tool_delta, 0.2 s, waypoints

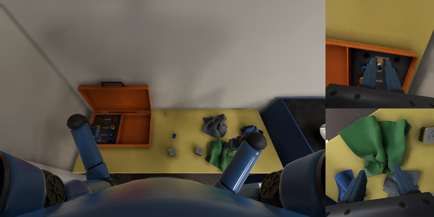R 387 755 216, 4 99 14, -96 0 29, 58. L -388 774 278, 1 100 0, -100 1 3, 18. Base. Head 0 57. Camera 887, 0 84 54, 100 0 0

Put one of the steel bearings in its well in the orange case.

R500500500 L492534504500500497495 B500500500
